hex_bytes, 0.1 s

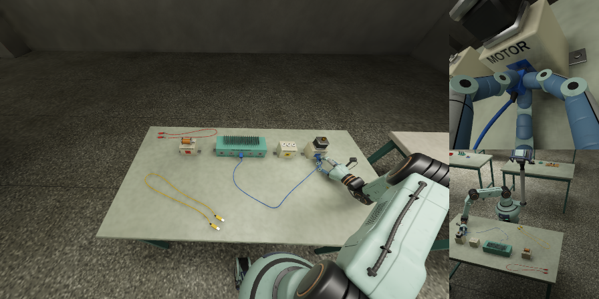R 544 695 490, -37 21 91, 44 90 -3, 6, tips 0 -15 144, 7 3 143, -9 6 143. Base. Camera 736, 0 78 63, 100 0 0

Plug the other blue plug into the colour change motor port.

7FE80180C7FB849818EB88007F880F800800800800800800800800800
